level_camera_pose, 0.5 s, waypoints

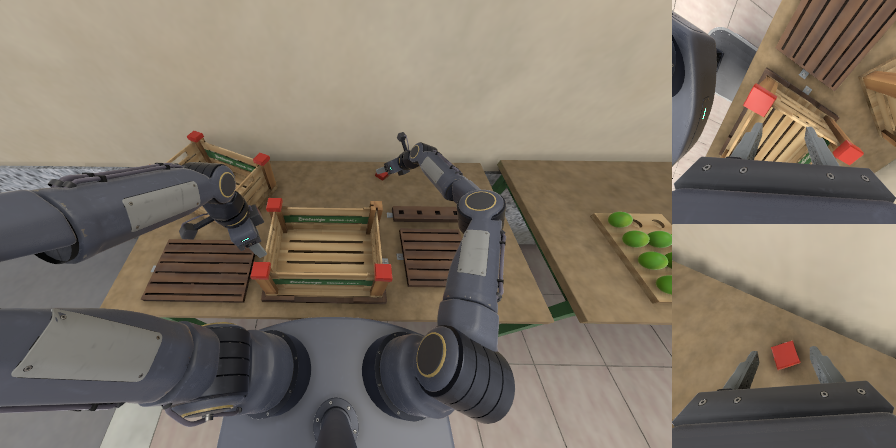R 213 692 748, -35 76 55, 85 0 53, 72. L -199 519 293, 9 99 5, -46 0 89, 60. Base. Camera 747, 0 83 56, 100 0 0
R553673437465576555585500553072 L450630323509599505454500589060 B500500500

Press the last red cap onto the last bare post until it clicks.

R552685439464576555583500555032
